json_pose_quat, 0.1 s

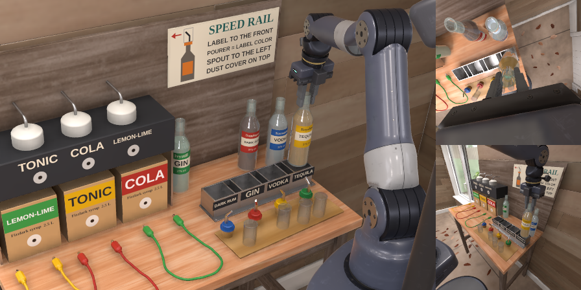R 473 -324 270, 9 -4 -100, -38 -93 0, 27. Base. Camera -289 1112 1125, 50 -68 -53, -79 -61 5
{"arm": {"position": [0.473, -0.324, 0.270], "rotation": [0.012, 0.980, -0.193, 0.046], "gripper": 0.027}, "base": [0.000, 0.000, 0.000]}

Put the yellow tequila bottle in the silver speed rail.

{"arm": {"position": [0.474, -0.324, 0.251], "rotation": [0.011, 0.980, -0.193, 0.046], "gripper": 0.000}}
